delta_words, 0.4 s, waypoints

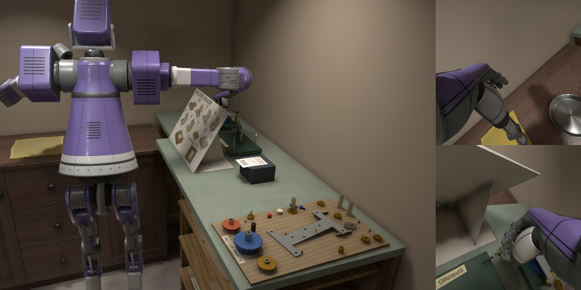R 35 574 1756, -3 100 3, -83 -4 56, 7, tips 14 37 124, 24 59 125, 6 57 125, -10 43 56. L -701 481 1766, 0 100 0, 18 0 -98, 96, tips 15 12 123, 21 -106 124, 4 -106 125, -13 -107 122. Base. Camera 725, 2 39 92, 100 -4 0

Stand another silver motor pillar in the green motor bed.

R left 2 down 8 near 2 ccw 5 close 7t503512496i498491497m500495498r500500500 L right 0 B500500500
